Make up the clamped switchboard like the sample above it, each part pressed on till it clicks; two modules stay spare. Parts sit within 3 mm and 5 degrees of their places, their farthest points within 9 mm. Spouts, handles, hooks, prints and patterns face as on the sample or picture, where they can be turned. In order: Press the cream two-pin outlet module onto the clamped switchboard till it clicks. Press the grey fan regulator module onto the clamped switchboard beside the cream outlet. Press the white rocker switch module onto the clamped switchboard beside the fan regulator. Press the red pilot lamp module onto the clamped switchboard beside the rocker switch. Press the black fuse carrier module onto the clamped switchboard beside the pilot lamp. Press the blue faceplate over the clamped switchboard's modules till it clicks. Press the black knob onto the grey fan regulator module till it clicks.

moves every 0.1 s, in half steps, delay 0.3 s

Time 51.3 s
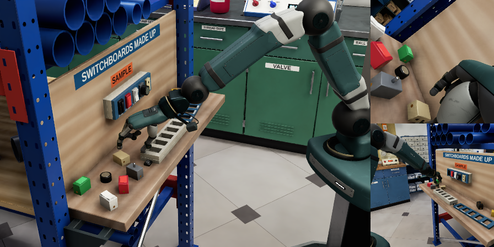C527 R458657523463593506410466473034t515513624i515581626m507544574e578572541

R505500512471522497500
R505500512471520497500
R505500512472520500500
R503500513472522500500
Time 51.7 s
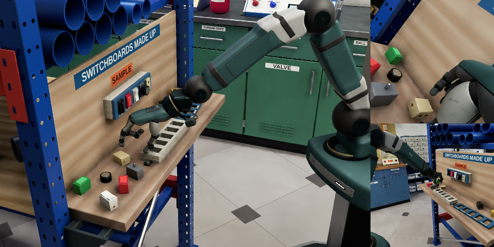C527 R460657524465593492407464495034t515513624i515581626m507544574e579571542

R500502513471522497500
R498502512471520497500
R498502512472520500500
R497500510472520500500
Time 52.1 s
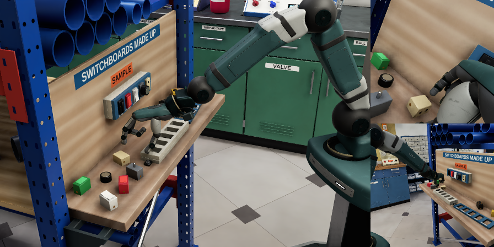C527 R461657526464590477407467518034t515513624i515581626m507544574e580571543

R495502509470520498500
R492502509470520498500
R491502511470520498500
R489502509469520500500
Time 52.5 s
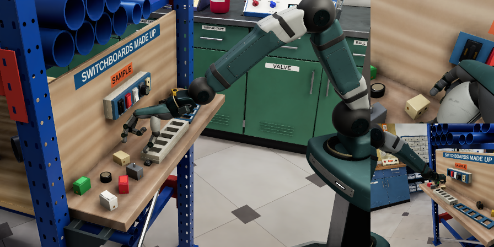C527 R460657528460584464411474538034t515513624i515581626m507544574e579571544

R491502508469520500500
R491504508470520498500
R489504509472518500500
R488508511476516501500
